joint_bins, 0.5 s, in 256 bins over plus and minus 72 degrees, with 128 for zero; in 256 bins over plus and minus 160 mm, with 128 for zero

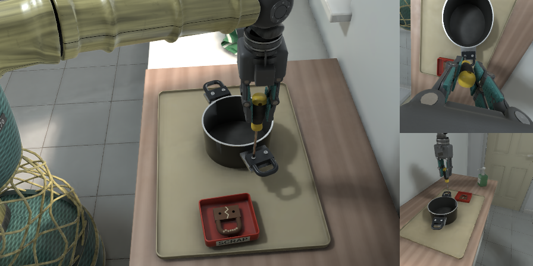R joints 137 14 42 75 143 79 115, 839 -59 235, 0 0 -100, 98 18 0, 27. Torso joints 434. Camera 845 -688 836, -13 67 -73, 99 14 -5

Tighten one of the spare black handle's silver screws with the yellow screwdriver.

119 137 148 130 110 137 40 40 128
